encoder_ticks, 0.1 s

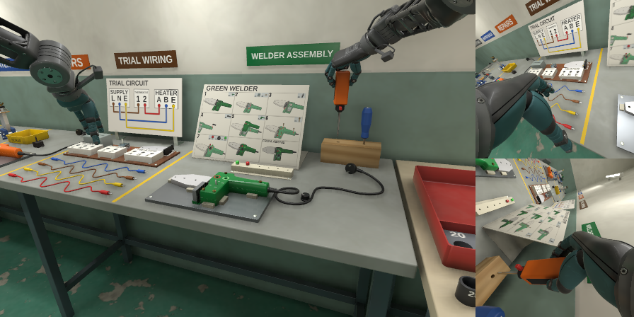R joints -45 27 32 117 -96 48 75, 338 -447 277, 54 -21 -81, 46 88 8, 36, tips 11 21 124, 24 70 125, 8 72 126, -10 43 56. L joints -55 62 -15 130 -29 -44 100, 222 300 195, 5 -14 -99, -97 -25 -1, 96, tips 15 12 123, 21 -106 124, 4 -106 125, -13 -107 122. Torso joints 638. Base. Camera -571 6 399, 93 -10 -36, -13 -99 -4
1537,2357,2411,3378,956,2592,2901,36,11,21,124,24,70,125,8,72,126,-10,43,56,1420,2757,1874,3529,1723,1548,3190,96,15,12,123,21,-106,124,4,-106,125,-13,-107,122,638,0,0,2048

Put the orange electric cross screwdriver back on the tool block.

1547,2346,2399,3361,946,2573,2899,21,16,55,113,22,55,121,6,54,119,-10,43,56,1422,2757,1873,3529,1723,1548,3189,96,15,12,123,21,-106,124,4,-106,125,-13,-107,122,638,0,0,2048
